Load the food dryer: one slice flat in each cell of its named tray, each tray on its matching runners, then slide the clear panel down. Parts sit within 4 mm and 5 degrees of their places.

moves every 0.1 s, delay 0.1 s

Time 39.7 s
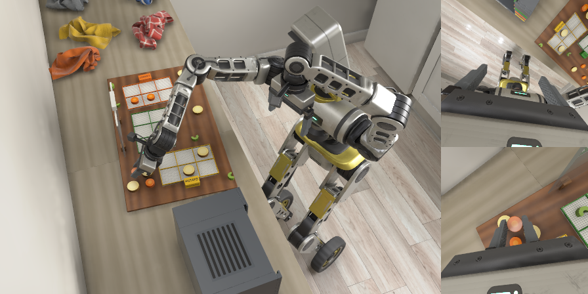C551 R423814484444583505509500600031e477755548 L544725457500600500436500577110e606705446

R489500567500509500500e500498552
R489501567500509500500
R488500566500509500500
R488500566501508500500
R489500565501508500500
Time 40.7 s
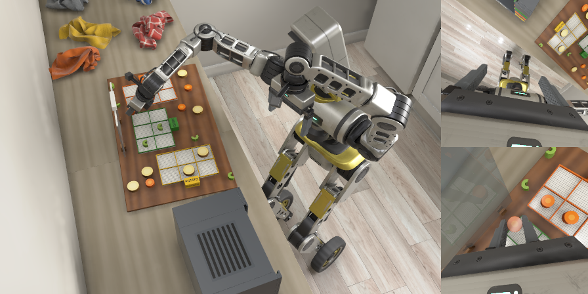C551 R411814557449583522540500592031e485763600 L544725457500600500436500577110e606705446

R489500566500508500500
R490501562501506500500
R492504548
R495509531
R497508515
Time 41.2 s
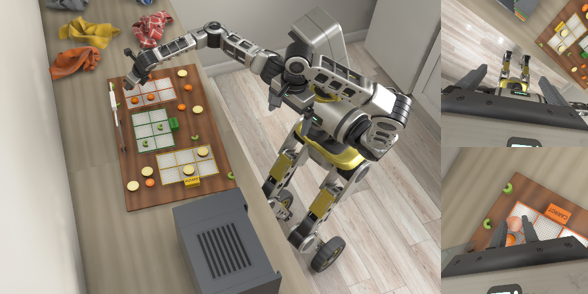C551 R406814590452583528551500586031e494770612 L544725457500600500436500577110e606705446

R499505504
hold
R500501499
hold
hold
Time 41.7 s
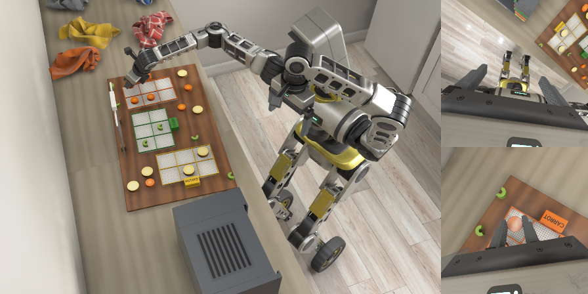C551 R405817594452583529551499586031e495771613 L544725457500600500436500577110e606705446

R500511499500501500500
R500520499
R500517499
R500508499500500500510
R500503499500500500506
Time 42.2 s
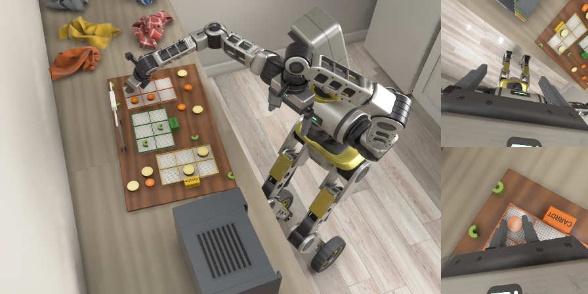C551 R405823594452583529552499586031e494771612 L544725457500600500436500577110e606705446

hold
hold
R500498500
R500490500
R498482501500498500500
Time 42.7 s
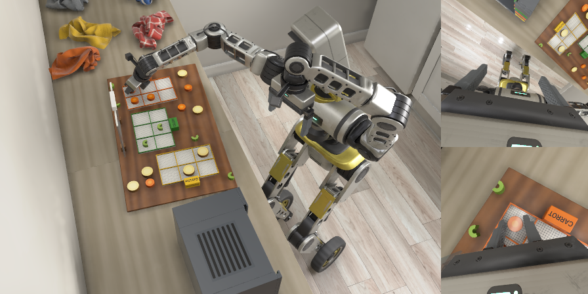C551 R405823594452583529552499586037e494771612 L544725457500600500436500577110e606705446

R484477505500492500500
R470478509499486500500
R460488510499483500500
R457499512500482500500e481488474
R463505510500486501500
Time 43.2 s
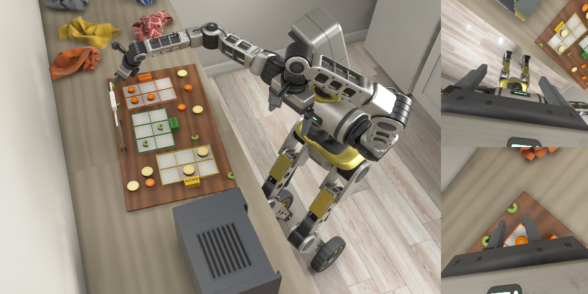C551 R391814597448584518532500595037e491768608 L544725457500600500436500577110e606705446

R475508507500492502500
R488510504
R496507502
R499504501
hold
